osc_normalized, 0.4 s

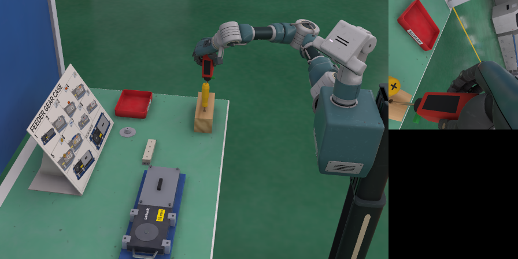R 492 -448 247, -11 -47 -88, 98 -19 -2, 36, tips 14 18 124, 21 69 125, 5 70 125, -12 72 121, -28 67 109. Base. Camera 387 1287 1236, 7 -79 -60, -99 -11 3

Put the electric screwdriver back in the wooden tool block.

[0.002, 0.003, -0.056, 0.000, 0.000, 0.000, 0.55, 0.000, 0.000, 0.000, 0.000, 0.000, 0.000, 0.000, 0.000, 0.000, 0.000, 0.000, 0.000, 0.000, 0.000, 0.000, 0.000, 0.000, 0.000]
